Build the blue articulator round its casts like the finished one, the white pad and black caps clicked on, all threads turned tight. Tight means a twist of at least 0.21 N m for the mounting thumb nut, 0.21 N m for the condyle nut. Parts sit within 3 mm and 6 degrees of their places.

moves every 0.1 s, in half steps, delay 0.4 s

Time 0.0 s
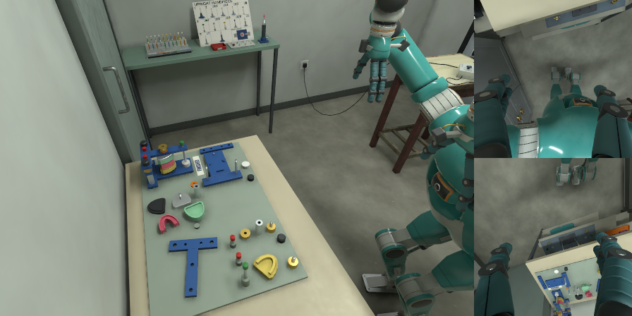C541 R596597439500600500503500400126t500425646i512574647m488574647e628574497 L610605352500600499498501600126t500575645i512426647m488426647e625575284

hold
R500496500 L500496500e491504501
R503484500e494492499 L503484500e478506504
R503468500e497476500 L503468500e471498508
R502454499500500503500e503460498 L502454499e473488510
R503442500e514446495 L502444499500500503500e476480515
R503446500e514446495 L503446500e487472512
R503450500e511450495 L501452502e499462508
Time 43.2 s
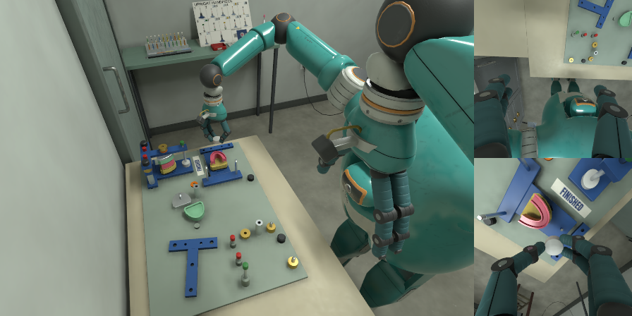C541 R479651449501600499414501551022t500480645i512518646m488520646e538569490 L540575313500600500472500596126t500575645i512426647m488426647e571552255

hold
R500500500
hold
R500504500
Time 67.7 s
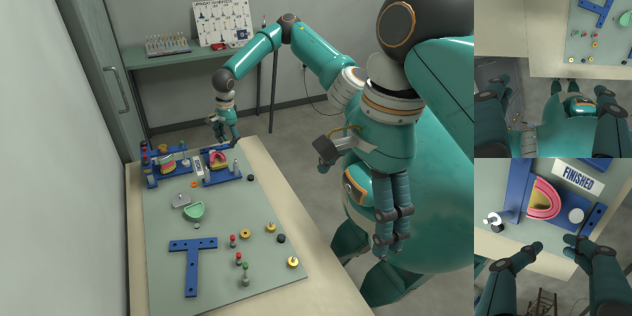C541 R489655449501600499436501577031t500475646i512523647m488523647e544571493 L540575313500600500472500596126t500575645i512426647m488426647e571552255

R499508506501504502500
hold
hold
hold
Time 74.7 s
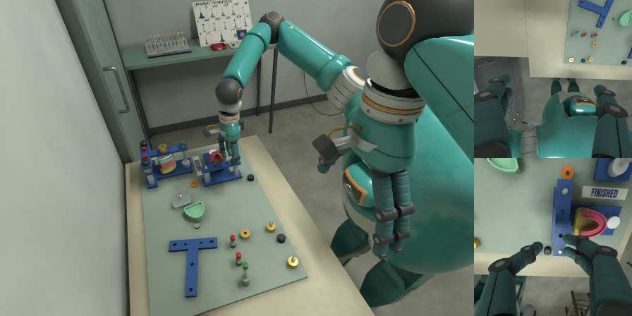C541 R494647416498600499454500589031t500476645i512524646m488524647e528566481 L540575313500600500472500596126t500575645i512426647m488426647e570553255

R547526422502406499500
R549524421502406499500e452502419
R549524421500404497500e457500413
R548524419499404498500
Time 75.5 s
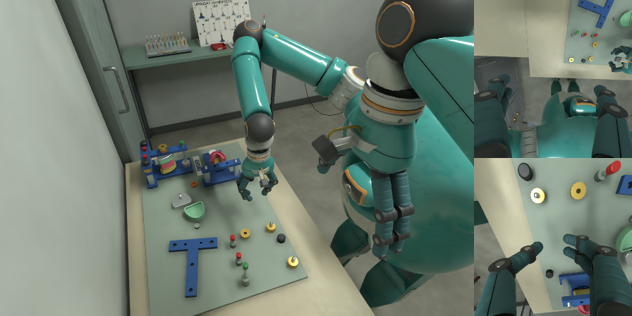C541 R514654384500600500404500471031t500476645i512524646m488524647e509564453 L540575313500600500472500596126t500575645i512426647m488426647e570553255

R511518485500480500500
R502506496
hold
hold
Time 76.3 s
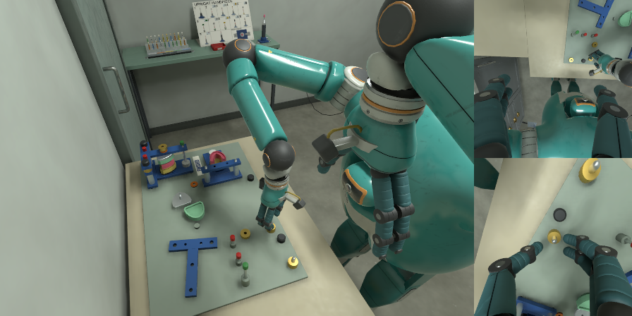C541 R523661369501600500439501421031t500476645i512524646m488524647e502570432 L540575313500600500472500596126t500575645i512426647m488426647e571552255

R499540498t500499500
R500522500
hold
R500500500
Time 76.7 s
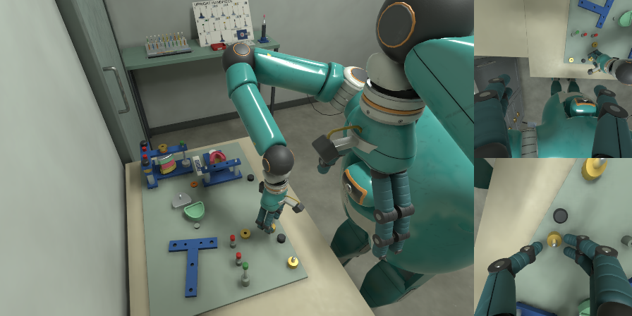C541 R523666369501600500439501421032t500475645i512524646m488524647e501572431 L540575313500600500472500596126t500575645i512426647m488426647e571553255

hold
Rt500504500i500497500m500496500
Ri500496500m500495500
Rt500505500m500495500
Rt500505500i500496500m500495500
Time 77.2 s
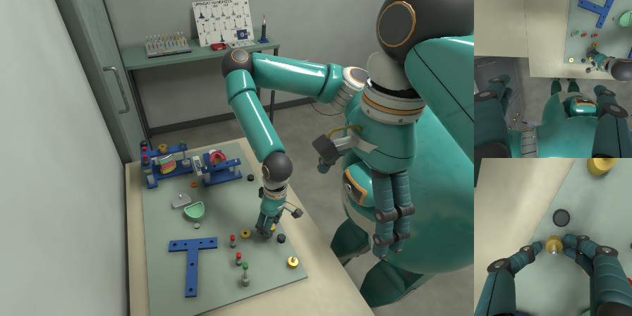C541 R523670369501600500439501421033t500474645i512525646m488525647e500575430 L540575313500600500472500596126t500575645i512426647m488426647e570552255

Rt500504500i500496500m500495500
Rt500505500i500496500m500495500
Rt500499500i500496500m500500499
Rt500503499i500499500m500497499
Rt500507498i500496499m500494498
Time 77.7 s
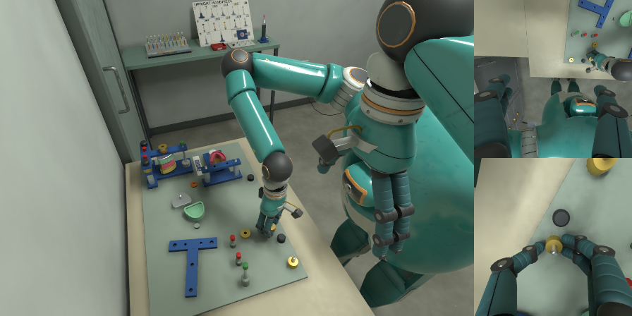C541 R523670369501600500439501421024t500479645i512521646m488520647e500575430 L540575313500600500472500596126t500575645i512426647m488426647e570552255

Rt500511496i500495498m500492498
R498498501500498500500t500508497i500496498m500494498
R496480505500492500500t500508497i500495498m500493498
R487464512500480500500
R467462529500448500500
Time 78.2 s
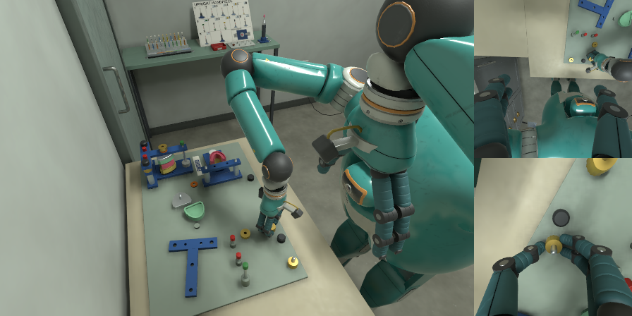C541 R523670369501600500439501421020t500481646i512518647m488518647e500575430 L540575313500600500472500596126t500575645i512426647m488426647e570552255

R449468546500418500500t500509497i500494498m500492497
R441470555500406500500t500510497i500493498m500491497e521484574
R442474554500406500500t500511496i500492498m500490497e523484570
R442474554500404500500e525488566
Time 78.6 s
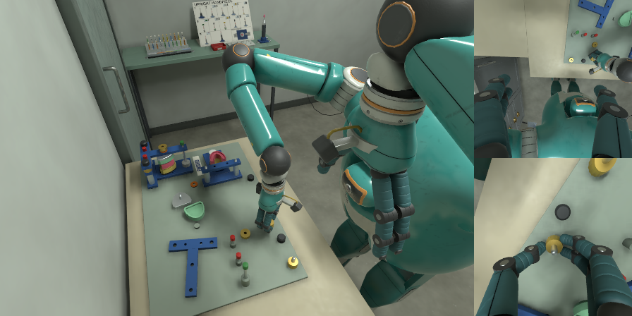C541 R521666371501600500449501414019t500481645i512518646m488518647e501573432 L540575313500600500472500596126t500575645i512426647m488426647e570552255

R442474554500404500500e525496559
R442474554500404500500e525496556
R442474554501406502500e525496549
R441472555501404502500
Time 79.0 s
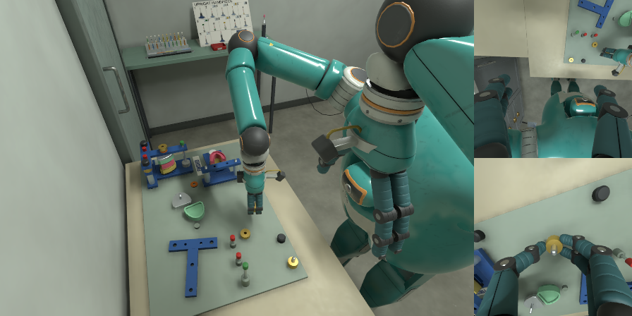C541 R509660382501600499514499401019t500482645i512518646m488518647e505569448 L540575313500600500472500596126t500575645i512426647m488426647e570553255

R442472554500404500500
R442476554500402500500
R441474552501404502500e518500529
R441474555501400502500e517498524
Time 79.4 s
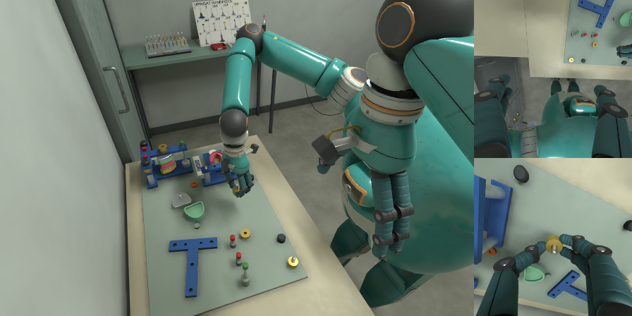C541 R496654393500600499574499433019t500482645i512518646m488517647e511568460 L540575313500600500472500596126t500575645i512426647m488426647e570553255

R441472555500400500500e514498522
R442474554500404500500e510506520
R454496543500424500500e505520514
R473522527501450502500e499524508
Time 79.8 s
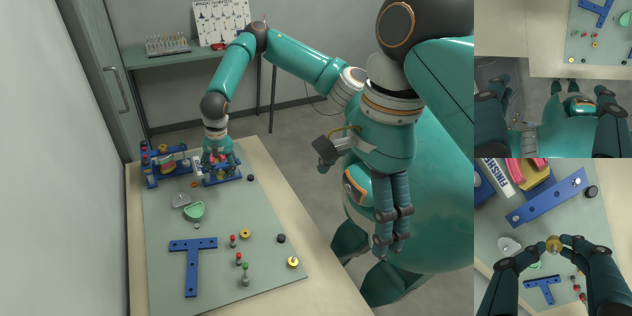C541 R483648405500600499600500497019t500482645i512518646m488517647e515569468 L540575313500600500472500596126t500575645i512426647m488426647e570553255

R487520512501474502500
R495508503
hold
hold
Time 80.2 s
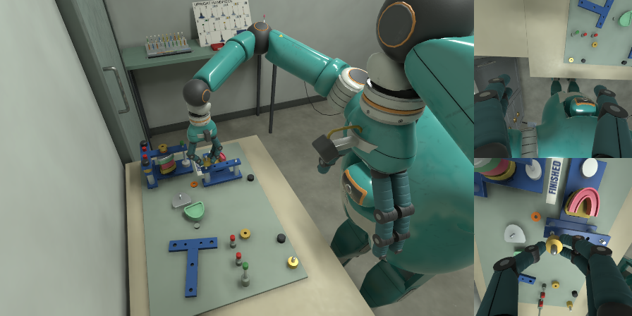C541 R473646415501600499583499555019t500482645i512518646m488517647e518571472 L540575313500600500472500596126t500575645i512426647m488426647e570553255

R500504497
R502510496
R502514496
R502512499
R500506500
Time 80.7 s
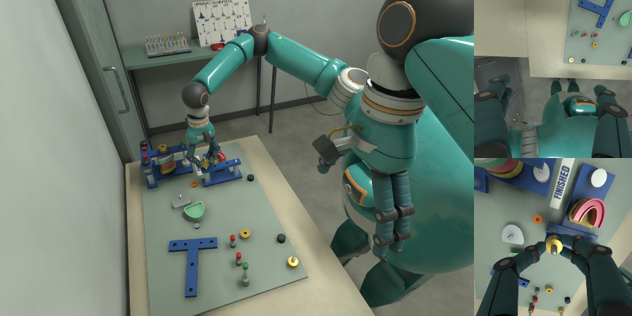C541 R472648416500600500579500561019t500482645i512518646m488517647e517573472 L540575313500600500472500596126t500575645i512426647m488426647e570553255

hold
hold
R500502500500548500500t500512496i500490497m500489497
R498500501500596500500i500490496m500489496
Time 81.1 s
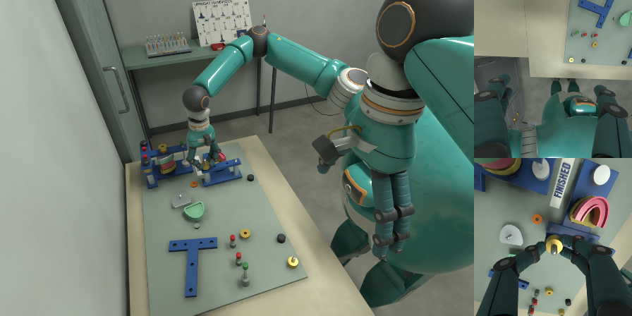C541 R472650415500600500579500561019t500482645i512518646m488518647e517573472 L540575313500600500472500596126t500575645i512426647m488426647e570553255

R498500501500618500500e502492499
R498500501500620500500
R498500501500618500500
R498502501500618500500
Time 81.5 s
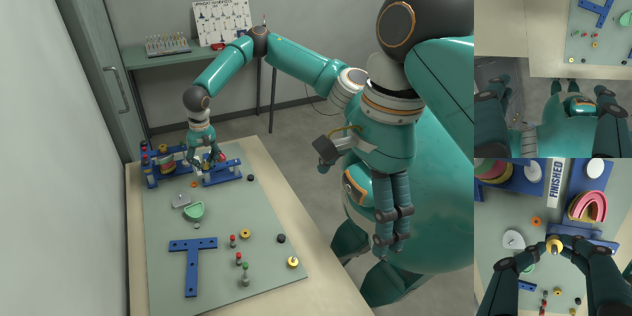C541 R472650415500600500591500541018t500482645i512518647m488518647e517574472 L540575313500600500472500596126t500575645i512426647m488426647e570553255

R500500503500620500500e502490499
R500500503500620500500
R501500502500620500500
R501500502500618500500
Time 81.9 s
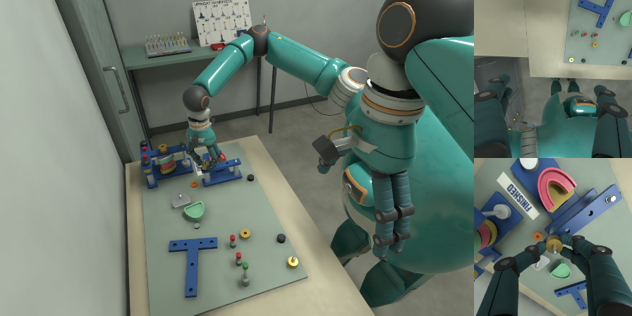C541 R472650416500600500590500457018t500482645i512518646m488517647e517573472 L540575313500600500472500596126t500575645i512426647m488426647e571552255

R501502502500618500500e502490499
R501502502498620501500
R502500499500620500500
R502502499499618498500
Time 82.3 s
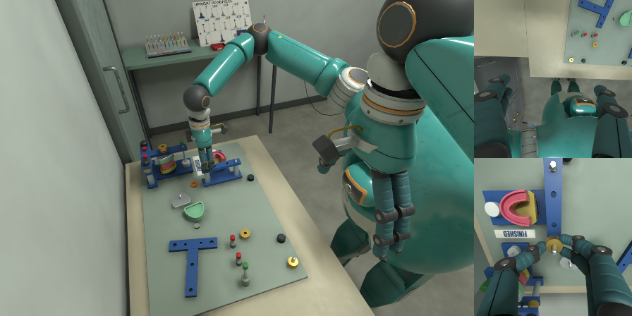C541 R472650416500600500525500403018t500482645i512518646m488517647e517571472 L540575313500600500472500596126t500575645i512426647m488426647e571552255

R502502499499618498500e499492498
R502500499500618500500
R502500499500620500500
R500502497500620500500e499492498
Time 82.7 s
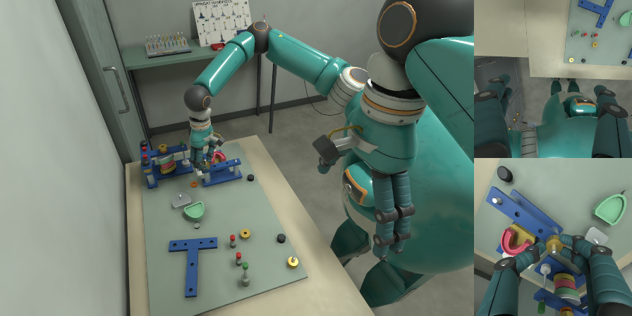C541 R472650416500600500441500419018t500482645i512518646m488517647e518570472 L540575313500600500472500596126t500575645i512426647m488426647e571552255

R500502497500620500500
R500500497500620500500
R500502497500620500500e498492497
R500502497500618500500
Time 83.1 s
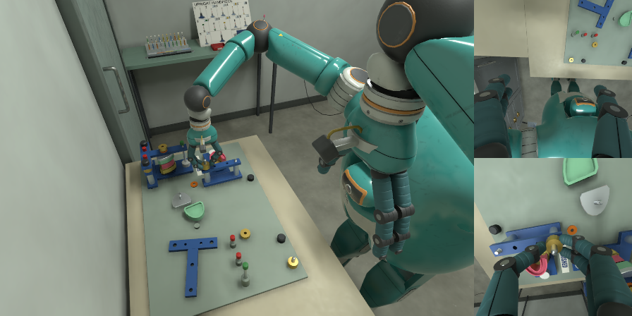C541 R473650416500600499400500493018t500482645i512518646m488517647e518569471 L540575313500600500472500596126t500575645i512426647m488426647e570553255

R499502496500618500500
R498502497500618500500e498492494
R498500497500618500500
R499500498500610500500
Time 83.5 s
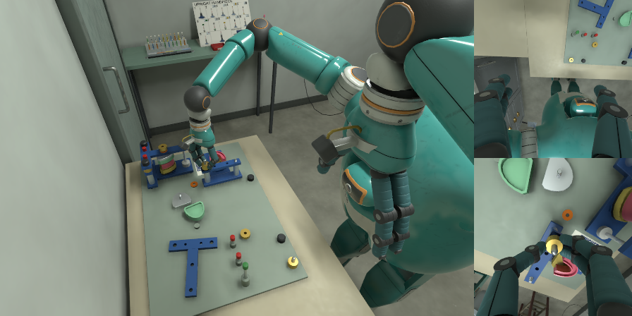C541 R473650416500600500431500572018t500482645i512518646m488518647e518568470 L540575313500600500472500596126t500575645i512426647m488426647e571552255

R499502498500572500500
hold
hold
hold
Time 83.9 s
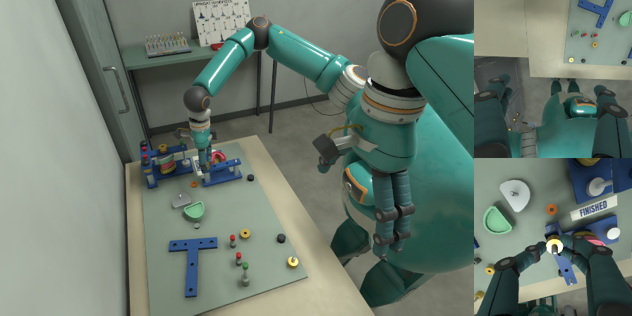C541 R472651415500600500510500599018t500482645i512518646m488518647e517566469 L540575313500600500472500596126t500575645i512426647m488426647e571552255

R500502500500498500500t500506498i500495499m500494499
R498502501500494500500t500499500i500499500m500499500
R498502501500486500500t500498500i500501500m500501500e500496497 Le500502500
R498500501500470500500t500497500i500503500m500503500
R500500500500436500500t500497500i500504500m500503500
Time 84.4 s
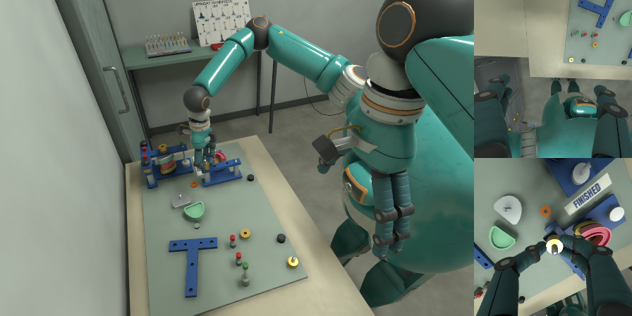C541 R472651415500600500531500595018t500482645i512518646m488518647e517566469 L540575313500600500472500596126t500575645i512426647m488426647e571552255

R500494500500402500500i500503500
R503502500500386500500i500501500e500506503
R503502500500382500500t500499500i500499500m500501500
R503500500500382500500t500499500i500499500m500501499
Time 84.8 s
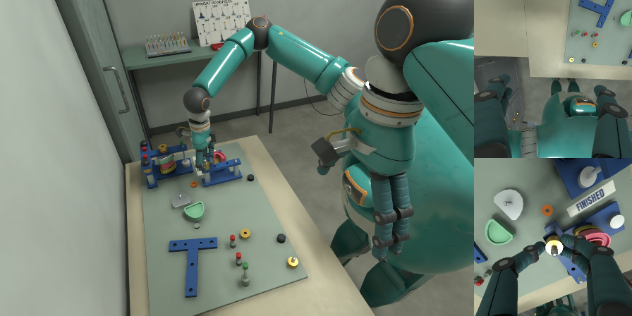C541 R472651415500600500514500599024t500479646i512520646m488520647e517566469 L540575313500600500472500596126t500575645i512426647m488426647e571552254

R501500502500382500500e501504504
R500500503500384500500t500499500i500501500 Le496504501
R501500502500384500500
R501502502500382500500e501506504
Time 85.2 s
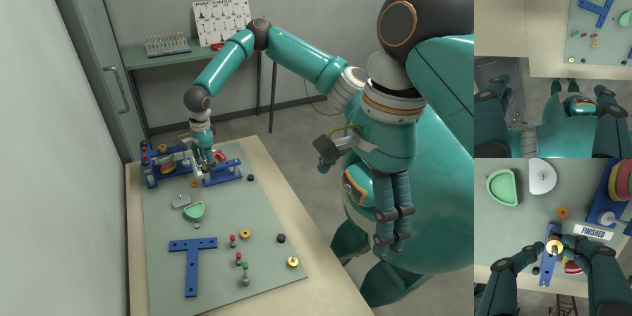C541 R473651415500600500436500577027t500478646i512522646m488522647e517567470 L540575313500600500472500596126t500575645i512426647m488426647e571552255

R498496501498382501500
R500500503500382500500
R501504504500384500500e500504503
R498500501500382500500
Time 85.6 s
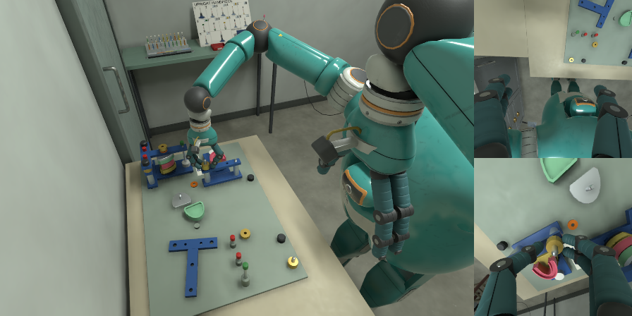C541 R473651416500600500400500502029t500477646i512522646m488523646e517569471 L540575313500600500472500596126t500575645i512426647m488426647e570553255

R498498501500384500500
R498498501500382500500
R498500501500382500500e500504503
R498500501501382502500
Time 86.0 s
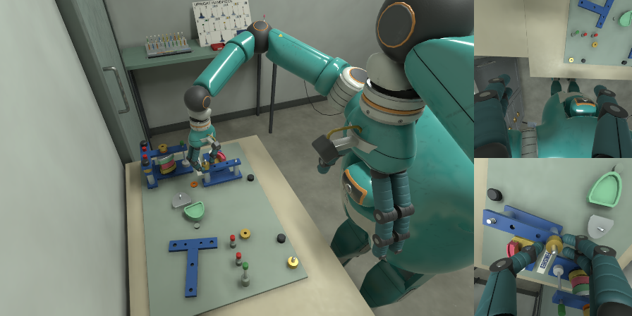C541 R473651416500600499433499425029t500477646i512523646m488523646e518570472 L540575313500600500472500596126t500575645i512426647m488426647e571552255

R498500501501382502500
R497498500500384500500e500500500
R499502498500384500500
R498500497500382500500
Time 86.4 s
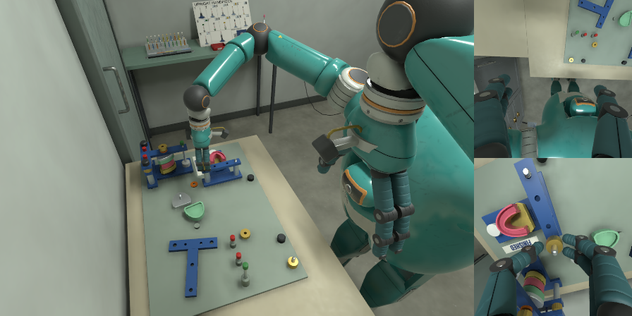C541 R472651416500600500514499401029t500477646i512523646m488523646e518571472 L540575313500600500472500596126t500575645i512426647m488426647e571552255

R500502500500382500500e497506500
R499500498500382500500
R499498498500382500500
R499498498500384500500e500500500
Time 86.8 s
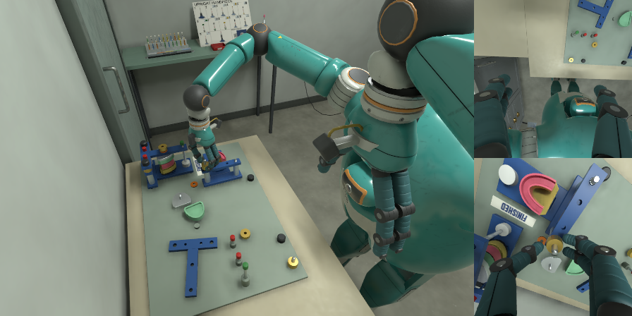C541 R472650416500600500584500446029t500477646i512523646m488523646e518572472 L540575313500600500472500596126t500575645i512426647m488426647e571552255

R502500499500392500500
R500500497500430500500
R500504500500474500500
hold
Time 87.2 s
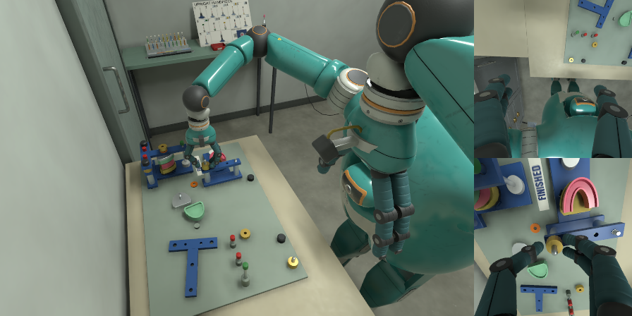C541 R472650416500600500596500529029t500477646i512523646m488523646e517574472 L540575313500600500472500596126t500575645i512426647m488426647e570553255

hold
Rt500504500i500496500m500496500
Rt500505500i500495500m500495500
Rt500505500
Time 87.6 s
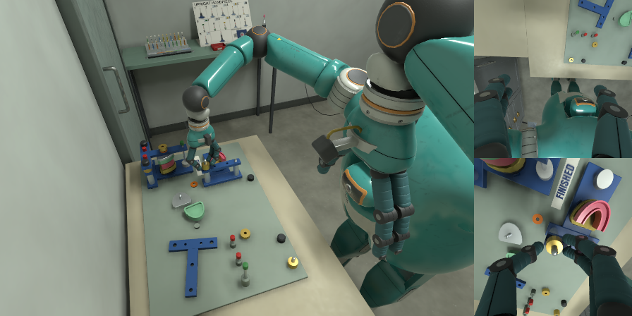C541 R472651416500600499576500565029t500477646i512523646m488523646e517574472 L540575313500600500472500596126t500575645i512426647m488426647e571552255

Rt500505500i500495500m500501500
Rt500500499i500495500m500501500
Rt500503499i500498499m500497499
Rt500507497i500495498m500493498
Rt500508497
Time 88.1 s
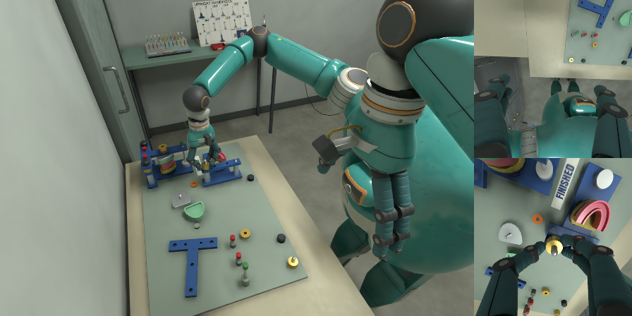C541 R472650416500600499576500565022t500481646i512519647m488520647e517574472 L540575313500600500472500596126t500575645i512426647m488426647e571552255

R500500500500508500500t500509497i500494498m500493498
R500500500500548500500t500509497m500493498
R501500502500592500500i500494498
R501500502500616500500e502490499
R501500502500620500500t500509497i500493498m500492498
R503500500500622500500
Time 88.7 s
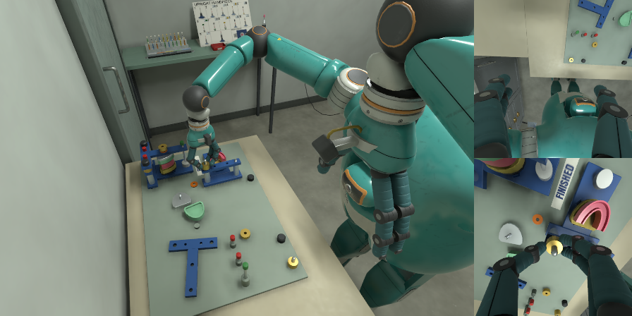C541 R472650416500600499577500564019t500482645i512517646m488520646e517574472 L540575313500600500472500596126t500575645i512426647m488426647e571552255

R503500500500622500500t500510497
R501500502499620498500i500493497e500490497
R501500502499618498500t500511496i500492497m500492497
R502500499500620500500t500511496m500491497
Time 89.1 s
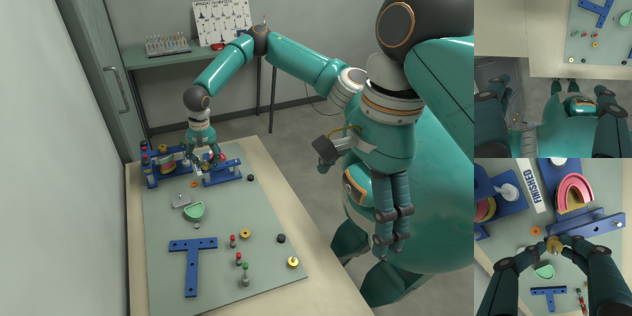C541 R472650416500600500600500493019t500482645i512517646m488519646e517573472 L540575313500600500472500596126t500575645i512426647m488426647e571552255

R502500499500620500500
R502500499500620500500t500512495e500490497
R502500499500620500500
R502500499500620500500i500491497m500491497
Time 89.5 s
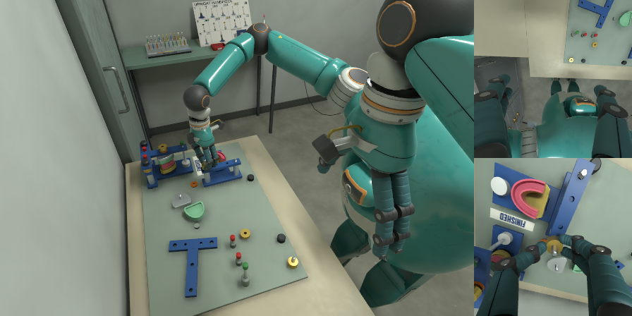C541 R472650416500600499557499418018t500482645i512517646m488519646e518571472 L540575313500600500472500596126t500575645i512426647m488426647e571552255

R500502497500620500500
R500500497500620500500e498492497
R500500497500620500500
R499502498500620500500
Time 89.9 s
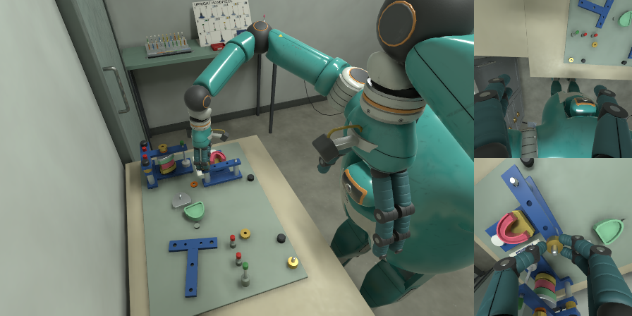C541 R473650416500600500473500404018t500482645i512517646m488519646e518570472 L540575313500600500472500596126t500575645i512426647m488426647e571552255

R499502498500620500500e498492497
R499500498500620500500
R499500498500620500500
R499502498500620500500e498492497
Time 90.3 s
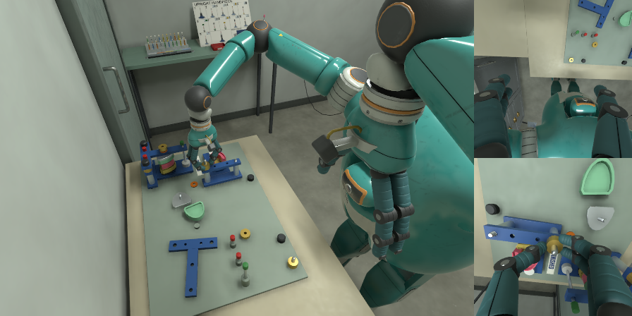C541 R473650416500600500408500460018t500483645i512517646m488519646e518569471 L540575313500600500472500596126t500575645i512426647m488426647e571552255

R499502498500620500500
R497500500498620501500
R498502501498620501500e500492497
R498500501500620500500 Le497504500
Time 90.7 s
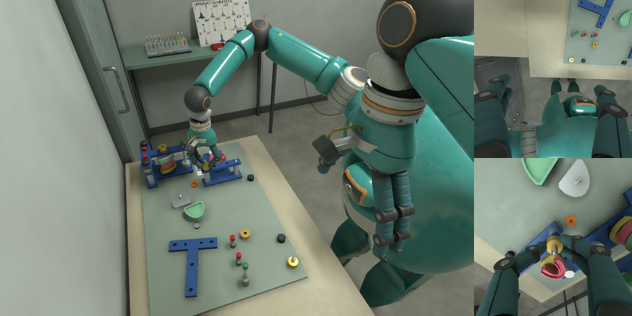C541 R473651415500600500411500545018t500483645i512517646m488519646e517568470 L540575313500600500472500596126t500575645i512426647m488426647e571552255

R500500500499614498500e501490492
R500502500499570498500
R500502500500526500500
R502502499
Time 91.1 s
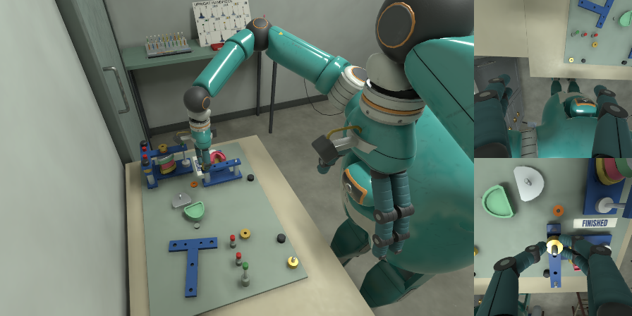C541 R472651415499600500478500597018t500483645i512517646m488519646e517567469 L540575313500600500472500596126t500575645i512426647m488426647e571552255

R502502499500500500500
Rt500508497i500493498m500493498
R503502500500498500500t500503499i500498499m500498499
R501502502500494500500t500499500i500501500m500501500
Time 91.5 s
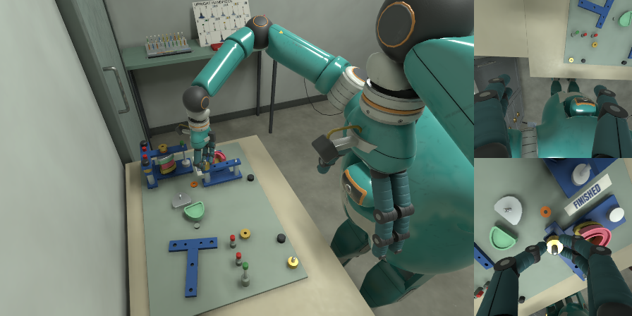C541 R472650415500600500531500595018t500483645i512517646m488519646e517565469 L540575313500600500472500596126t500575645i512426647m488426647e570553255

R501502502500484500500t500498500i500502500m500502500
R503500500500470500500t500497500i500503500m500503500
R503500500500436500500
R502500499500402500500m500501500
R500500500500386500500e501502502
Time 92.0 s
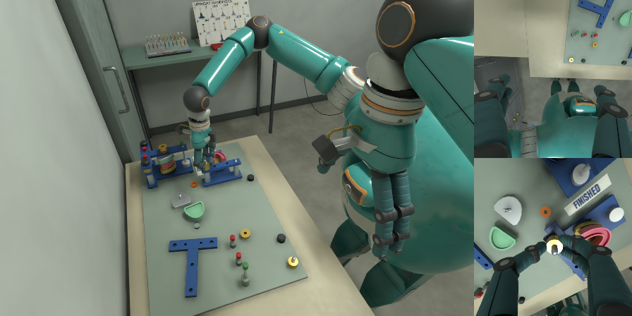C541 R472651415500600500530500595019t500482645i512518646m488519646e517565469 L540575313500600500472500596126t500575645i512426647m488426647e570553255

R500500500500384500500t500499500i500501500
R502498499500382500500t500498500
R503500500500384500500i500501500
R502500503500382500500i500501500e501506504
